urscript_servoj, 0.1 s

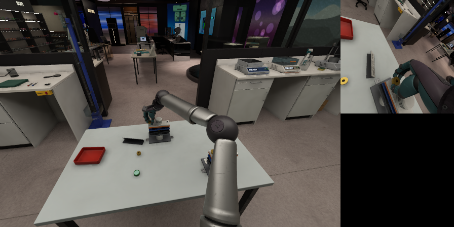R joints 26 55 60 58 -38 51 -12, 736 72 155, 0 -1 -100, 86 51 0, 20, tips 17 30 124, 24 65 125, 6 66 125, -9 40 60, -21 40 54. Torso joints 586. Base. Camera 29 130 672, 81 -22 -54, -26 -97 0
servoj([0.4512, 0.9628, 1.0427, 1.0134, -0.6657, 0.8875, -0.2153])
rq_move(201)
set_thumb([0.017, 0.030, 0.124])
set_index([0.024, 0.065, 0.125])
set_middle([0.006, 0.066, 0.125])
set_ring([-0.009, 0.040, 0.060])
set_little([-0.021, 0.040, 0.054])
set_torso([0.586])
set_base([0.000, 0.000, 0.0000])

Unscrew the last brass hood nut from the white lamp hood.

servoj([0.3166, 0.8169, 0.7841, 1.1169, -0.7986, 0.7998, 0.4089])
rq_move(187)
set_thumb([0.017, 0.028, 0.124])
set_index([0.024, 0.067, 0.125])
set_middle([0.006, 0.068, 0.125])
set_ring([-0.009, 0.040, 0.061])
set_little([-0.021, 0.041, 0.054])
set_base([0.000, 0.000, -0.0003])
